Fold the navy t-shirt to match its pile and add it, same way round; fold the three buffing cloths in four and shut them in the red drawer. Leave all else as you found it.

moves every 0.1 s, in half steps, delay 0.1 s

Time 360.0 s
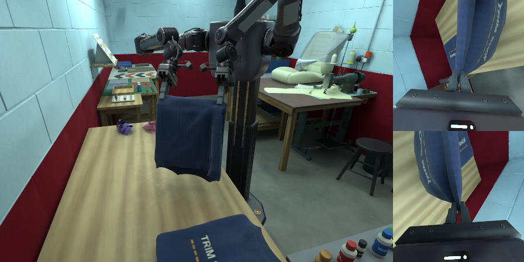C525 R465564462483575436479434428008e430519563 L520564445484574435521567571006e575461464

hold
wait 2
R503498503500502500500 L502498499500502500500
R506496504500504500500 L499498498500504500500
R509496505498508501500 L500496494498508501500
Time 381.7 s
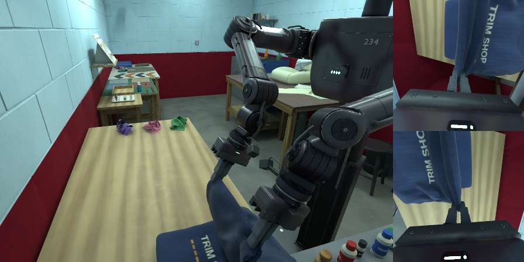C525 R513606387455588486415453476008e538503459 L529606332455588486585547524006e629512347

R511498501 L512498503 B504499499
R512498503500498500500 L514498502 B505499498
R514498502 L517498502502498499500 B506498497
R517498502 L521498504 B506498497
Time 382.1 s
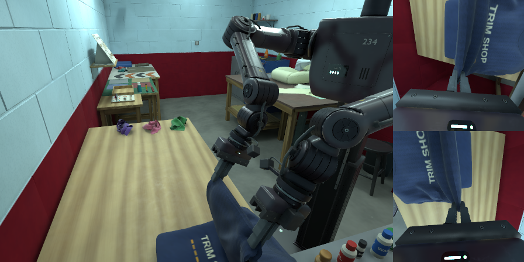C525 R513606387455588486415453476008e536503459 L529606332455588486585547524006e629511345

R518498504 L521498504 B507498498
R521498504499498498500 L522498503 B508498497
R524498502 L525498503500498500500 B509497497
R521500501 L528498503 B509497496
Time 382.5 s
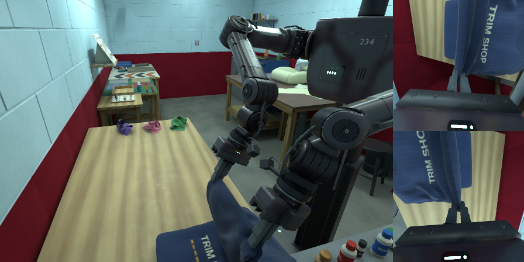C525 R513606387455588485415453476008e533503459 L529606332455588486585547524006e628510342

R525500503500498500500 L528498503499498498500 B510497496
R527498504 L531498504 B511497496
R528498503 L532500505 B512497496
R530498502502498499500 L534500504500498500500 B512496495
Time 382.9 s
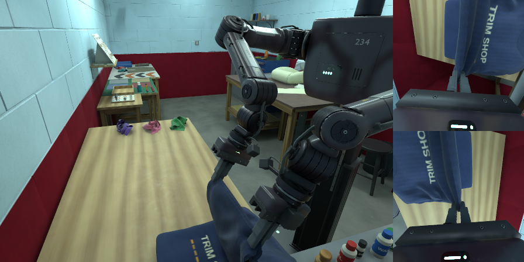C525 R513606387455588485415453476008e529503458 L529605332455588486585547524006e627509337

R531498503 L535498502e518492491 B513496495
R532498505500498500500e507496486 L537498504500498500500 B513496495
R532500505 L537498504 B514496495
R534498503500498500500 L539500504500498497500 B514496494
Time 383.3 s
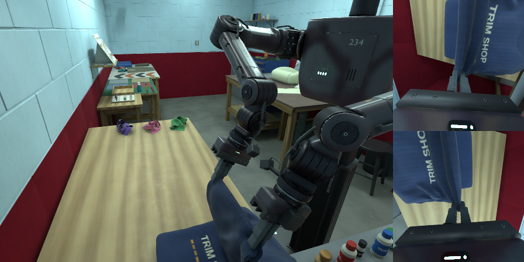C525 R513606387456588486415453476008e525502456 L529606332455588486585547524006e626507332

R535498502500496500500 L539498506 B515496494
R534498503 L539498506500498500500 B515496494
R536500506500498500500 L541498505 B515495495
R538500504500498500500 L544498505500498500500 B515495494
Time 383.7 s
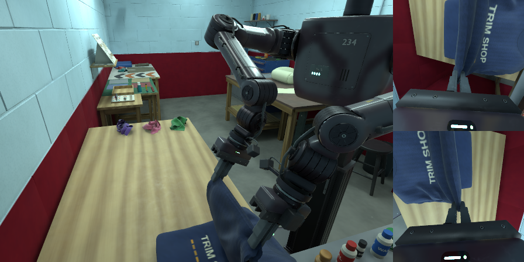C525 R513606387455588486415453476008e519502453 L529606332455588486585547524006e624506327

R538498504500498500500 L545498506500496500500 B516495494
R538498504500498500500 L542498506 B516495494
R538500504500498500500 L541498504500498497500 B516495494
R538500504500498500500 L542498505500498497500e522494494 B517495494
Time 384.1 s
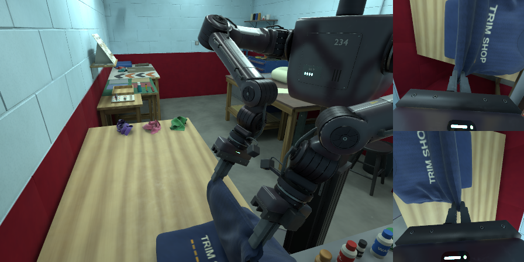C525 R513606387455588486415453476008e514503450 L529606332455588486585547524006e623506322

R539498505500496500500 L544498506500498500500e529494493 B517496494
R537498505 L544500506500498500500e529500493 B516496494
R539498505500498500500 L545500505500498500500e527500494 B516495493
R539498504500498500500 L544496506500498500500 B516495493
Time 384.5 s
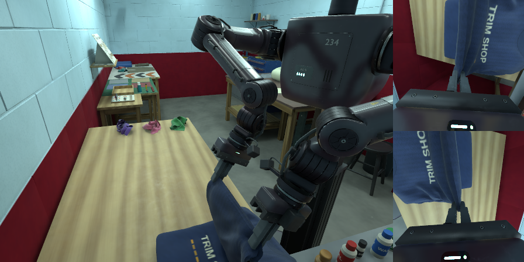C525 R513606387455588486415453475008e509503446 L529606332455588486585547524006e620505318

R538498505500498500500 L542498507499498499500 B516495494
R535500505500498500500e512500481 L541500505499498499500 B516495494
R535500505500498500500e513500479 L541498505500498500500 B516495494
R535498505500498500500e509502486 L540498504500498500500 B515496494
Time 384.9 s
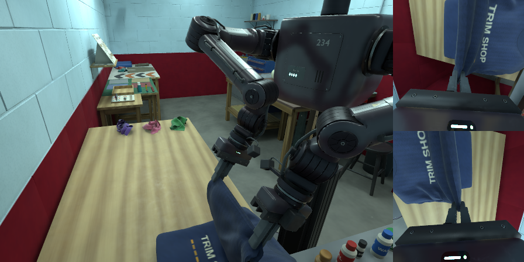C525 R513606387455588486415453476008e504503442 L529606332455588486585547524006e618504314

R537498503500496500500e510502485 L541498505 B515496494
R535498505 L540498506500498500500 B515495494
R534498506500498500500 L537498506499496499500 B514495495
R533500504 L535498507 B514496495
